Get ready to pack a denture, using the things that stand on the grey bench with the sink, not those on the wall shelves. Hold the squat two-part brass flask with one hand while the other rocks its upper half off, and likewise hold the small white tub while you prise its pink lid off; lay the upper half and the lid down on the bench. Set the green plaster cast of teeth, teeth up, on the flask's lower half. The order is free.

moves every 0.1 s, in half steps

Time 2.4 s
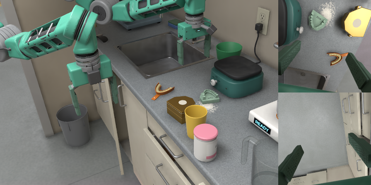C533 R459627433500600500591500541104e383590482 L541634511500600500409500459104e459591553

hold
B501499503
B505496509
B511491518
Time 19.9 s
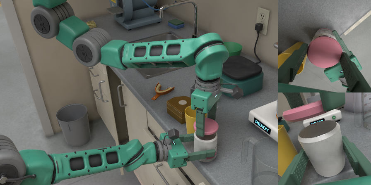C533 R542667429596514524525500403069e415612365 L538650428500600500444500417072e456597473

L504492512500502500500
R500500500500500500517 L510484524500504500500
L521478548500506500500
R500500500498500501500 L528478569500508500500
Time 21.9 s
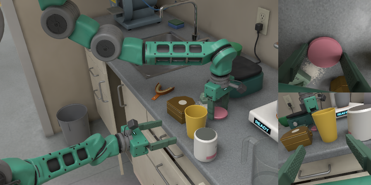C533 R511666449591512541541500409096e412609354 L559678479500600500425500434072e466599485

R490512605502482499500
R490510596502484499500
R492508574500488500500
R494506548500490500500 L499500498500500500515
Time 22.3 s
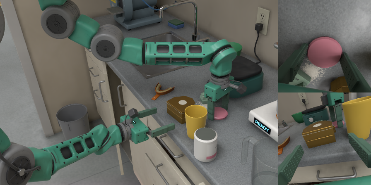C533 R509668469586510550550500414104e419612365 L559678479500600500425500434072e466599485

R497504520
R498502505 L499502498
L500502500
hold
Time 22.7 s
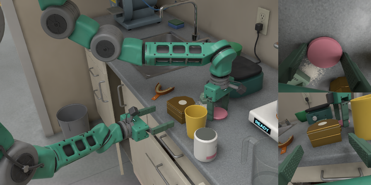C533 R508668472585510552552500415104e420612367 L559678479500600500425500434078e466599485

hold
hold
hold
hold
hold
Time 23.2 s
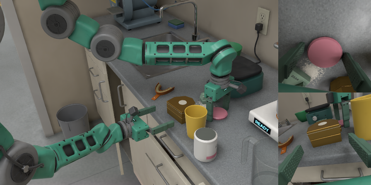C533 R508668472585510552552500415104e420612366 L559678479500600500425500434087e466599485

L498488501500502500500
L496468500500504500500
L494440501500506500500
L486422503500508500500
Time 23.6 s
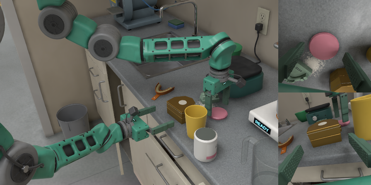C533 R508668472585510552553500415104e420612366 L558669479500600500422500437087e464598485

L469414505500508500500
L447420508501510502517
L426436510501510502500
L414454512501510502500
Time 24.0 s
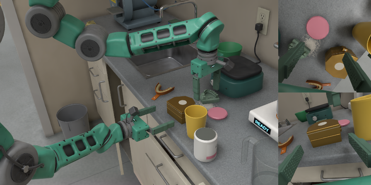C533 R508668472585510552553500415104e420612366 L546654481501600500418501442088e453598486

L406476514499510503500
L410488514499510503500
L429496511
L452500507501504502500
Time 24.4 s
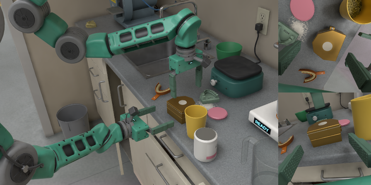C533 R508668472585510552553500415104e420612366 L529651483500600500415500447104e436599487

L478500505
L492502502
hold
hold
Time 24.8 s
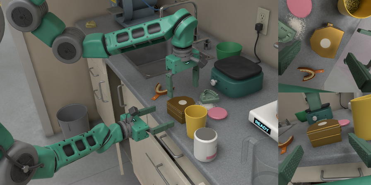C533 R508668472585510552552500415104e420612366 L527651484500600500415500448104e434599488

hold
hold
R506506503e500502500 L500508500e496486500
R514512509 L500520500
R527518517 L500538500
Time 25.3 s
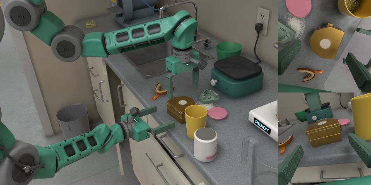C533 R510669473585510552553500415104e420613368 L527653484500600500415500448104e433597488

R540522524 L500552500
R546520527 L500558500
R545514528 L501554502
R539508522 L500546500499500498500
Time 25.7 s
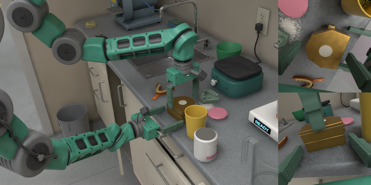C533 R519673478585510552552500415104e426613378 L527665484499600500415500448104e433600488

R527504517 L500532500
R516504509 L500520500
R509502504 L500512500
R504500503
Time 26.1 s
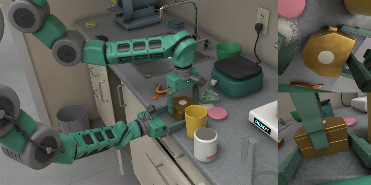C533 R523674481585510552552500415104e429613382 L527670484500600500415500448104e433602488

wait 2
R500500500500500500473 L500500500500500500464
hold
L500502500
hold
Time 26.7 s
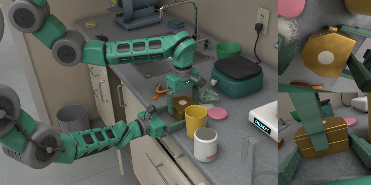C533 R523674481585510552552500415103e429613382 L527670484500600500415500448103e433602488

hold
hold
hold
hold
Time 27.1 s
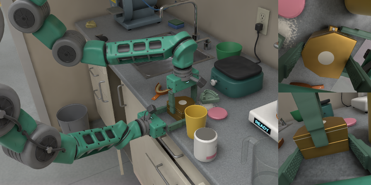C533 R523674481585510552552500415096e429613382 L527670484500600500415500448088e433602488

hold
hold
hold
hold
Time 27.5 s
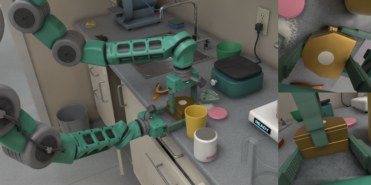C533 R523674481585510552552500415095e429613382 L527670484500600500415500448088e433602488

R500502500 L500496500497500504500
R500504500 L500494500495500507500
R502508499 L500490500497500506500
R500510500 L499488498500500500500
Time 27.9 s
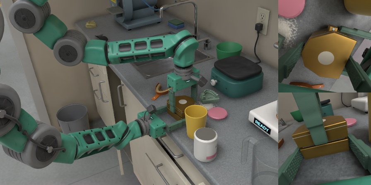C533 R523674481585510552552500415095e429613382 L527669484498600499415498448088e434601488

R500510500498500501500 L499492498505500493500
R499512498 L500494500508500489500
L500492500503500496500
L503488501497500504500
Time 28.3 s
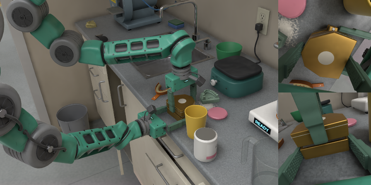C533 R523674481585509552552500415095e429613383 L527668483502600501415503448088e431602488

L503486501493500508500
L500486500494500510500
R499510498 L498486501499500503500
L500486500503500496500
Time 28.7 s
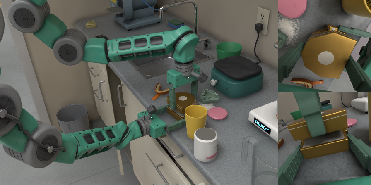C533 R523674481585509552552500415095e429613383 L527665484499600499415498448088e434601488

R499508498 L500490500
hold
L500498500
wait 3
L501492511500494500500
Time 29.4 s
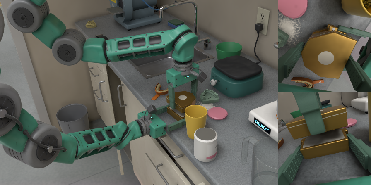C533 R523674481585509552552500415095e429613383 L527664484500600500415499448088e433601488

R499506498498500501510 L504482525502488499500
R499504498 L510476549500482500500
R499502498 L515476571500474500500
L518480590500468500500
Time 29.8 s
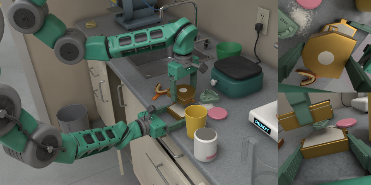C533 R523674481585510552552500415097e429613382 L529661493500600500422500437088e435600488

R500498500 L519488596500466500500
L522494601502466499500
Re500502500 L522498601502464499500e537492519
R495500496 L520502602500464500500
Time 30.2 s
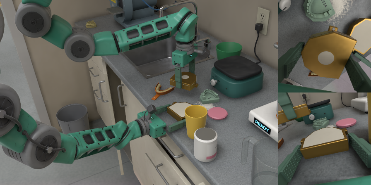C533 R523674481585510552552500415104e429613382 L534659514500600500441500419088e442599491

R486496491 L520508602500466500500
R467492481 L520522593502468499500
R451490472 L517536584503472501500
R436490461 L512552566500480500500
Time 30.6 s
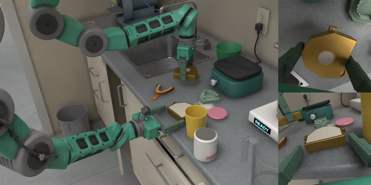C533 R517673477585510552552500415104e424614375 L538664534500600500462499408088e451599497

R433488459500500500500 L510560549502486499500
R438490465 L505556527
R449492473 L503544510
R469494485 L502526504
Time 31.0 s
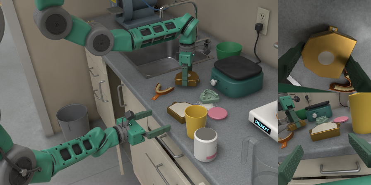C533 R504671470585511552552500415104e419613364 L539675541500600500468500405088e455600500

R485498492 L500514500500500500516
L502506499
hold
R500500500
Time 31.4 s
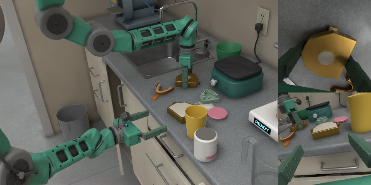C533 R502670469585511552552500415104e418612362 L539677542500600500468500405088e455601500

hold
hold
hold
hold
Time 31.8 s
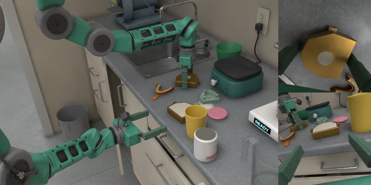C533 R502670469585510552552500415104e418612362 L539677541500600500468500405104e455601500

hold
hold
L501486497500496500500
L503470494500492500500
L510450481500486500500
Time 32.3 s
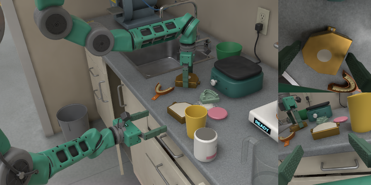C533 R502670469585510552552500415104e418612362 L540673540500600500471500404104e455600500

L515438465500478500500
L527440445500474500500
L533452430500474500482
L539468416500474500500
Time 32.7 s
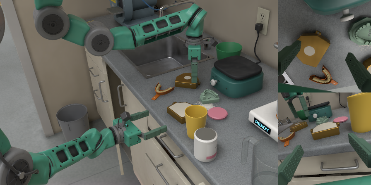C533 R502670469585510552552500415104e418612362 L546661528500600500490500401104e456599497

L542482412498472501500
L542494412498474501500
L538498419500476500500
L526500439499482498500
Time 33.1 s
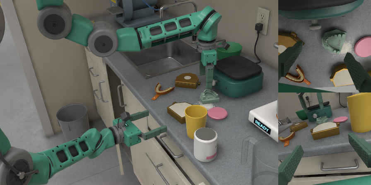C533 R502670469585510552552500415104e418612362 L554660510500600501508501400091e460598494

L518500461499488498500
L509498484
L505500493
hold
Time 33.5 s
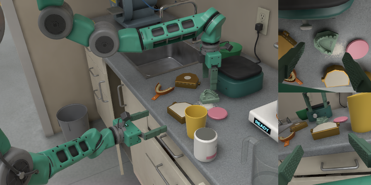C533 R502670469585510552552500415104e418612362 L556660506500600500512500401086e462598493

hold
L498508501
L498520501
L498536501
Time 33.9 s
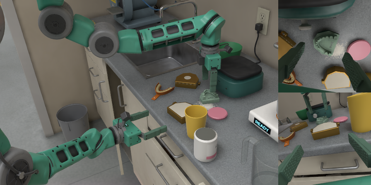C533 R502670469585511552552500415104e418612362 L555663507500600500512500401086e462599493

L500546500
L500552500
L500550500
L500542500
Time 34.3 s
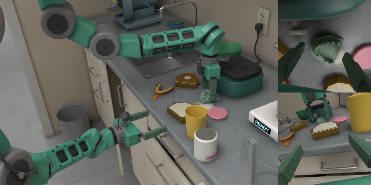C533 R502670469585511552552500415104e418612362 L555673507500600500512500401086e462601493

L502530499
L500520500
L500512500
L500506500
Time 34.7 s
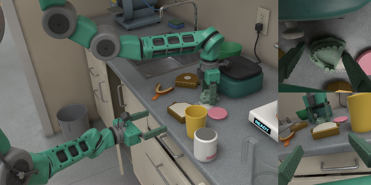C533 R502670469585511552552500415104e418612362 L555677507500600500512500401086e462602493

hold
hold
L500500500500500500475
hold
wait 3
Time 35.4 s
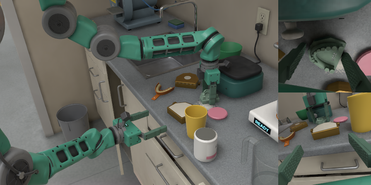C533 R502670469585510552552500415104e418612362 L555677507500600500512500401077e463602493

hold
hold
hold
hold
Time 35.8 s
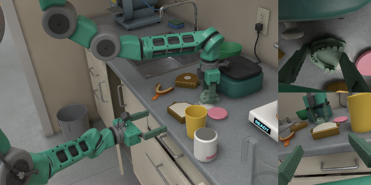C533 R502670469585510552552500415104e418612362 L555677507500600500512500401067e463602493

L500500500500500500493
L500498500500500500504
L500488500
L500476500
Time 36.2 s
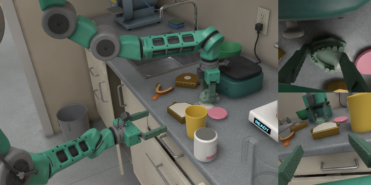C533 R502670469585511552552500415104e418612362 L555676507500600500512500401067e462602493

L501462502
L500454500
L500456500
L500468500
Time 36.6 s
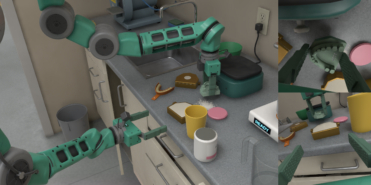C533 R502670469585510552552500415104e418612362 L555667507500600500512500401067e462600492

L500484500
hold
Re500502500 Le503490501
hold
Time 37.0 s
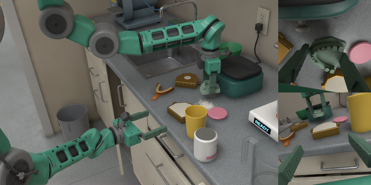C533 R502670468585511552552500415104e418613362 L555666507500600500512500401067e462599493

hold
R500496500 L499488498500506500500
L495482496500512500500
L488480490500522500500
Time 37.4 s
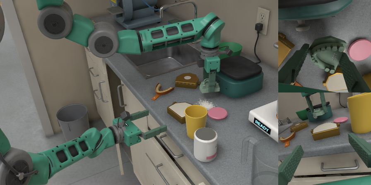C533 R502670469585510552552500415104e418612362 L555664506500600500506500400067e461599492

L480482483500530500500
L475484479500536500500
L472486477500538500500
L468492474501540502500
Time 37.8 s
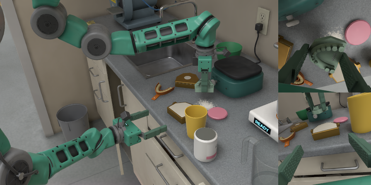C533 R502670469585510552552500415104e418612362 L549660501501600500479500402067e456599491

L468494474499540503500
L468496474498538501500
L468496474500538500500
L467500472500538500500
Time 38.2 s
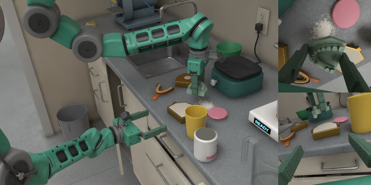C533 R502670469585511552552500415104e418612362 L542660496500600500452500412067e449600489

L468500474500538500500
L468502474500538500500
L468504474500538500500
L468506474498540501500
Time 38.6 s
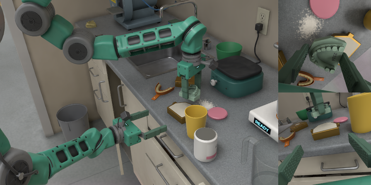C533 R502670469585511552552500415104e418612362 L535661490500600500429500429067e441601488

L467508472498538501500
L468520474500530500500
L469530476500524500500
L476536481500514500500
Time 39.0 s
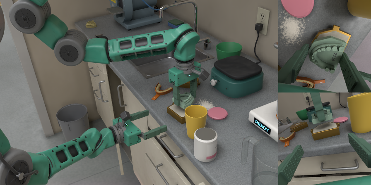C533 R502670469585511552552500415104e418612362 L529665485500600500416500446067e435601488

L486534487500506500500
L492524493
L497514499500500500521
hold
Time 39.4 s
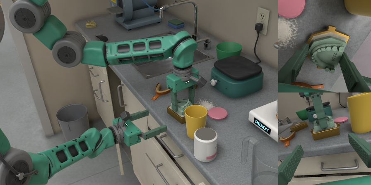C533 R502670469585511552552500415104e418612361 L527670484500600500415500447067e433602488

L500502500
L500500500
hold
hold
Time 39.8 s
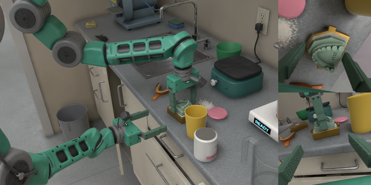C533 R502670469585510552552500415104e418612362 L528670484500600500415500447088e433603488

hold
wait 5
L500504500
hold
hold
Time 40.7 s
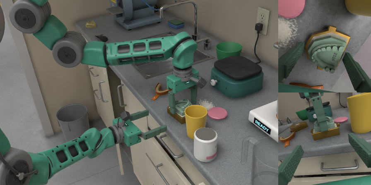C533 R502670469585510552552500415104e418612362 L527670484500600500415500447088e433603488

L500500500
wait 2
L500492500
L500478500
L500458500
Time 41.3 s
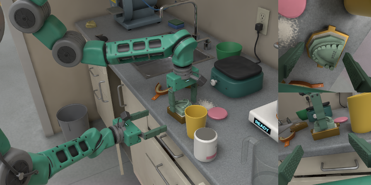C533 R502670469585510552552500415104e418612362 L527667484500600500415500447088e433602488

L500440500e502480499
L503424501
L500416500
L500416500
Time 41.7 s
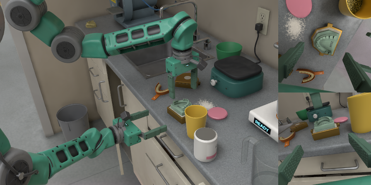C533 R502670469585510552552500415104e418612362 L527651484501600500415501447088e433598488

L500424500
L500442500
L500462500
L500480500
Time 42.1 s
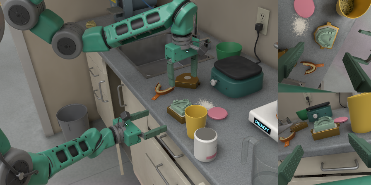C533 R502670469585510552552500415104e418612362 L527640484501600500415500447088e434595488

hold
hold
hold
hold
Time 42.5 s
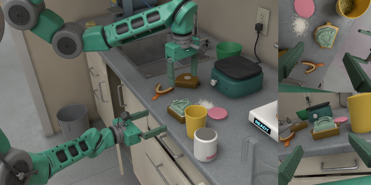C533 R502670469585510552552500415104e418612362 L528640484500600500415500447088e435595488

hold
hold
hold
hold
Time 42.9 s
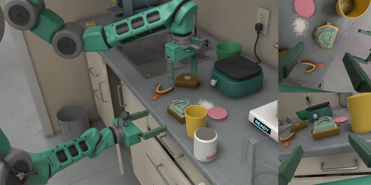C533 R502670469585510552552500415104e418612362 L528640484500600500415500447088e435595488

done
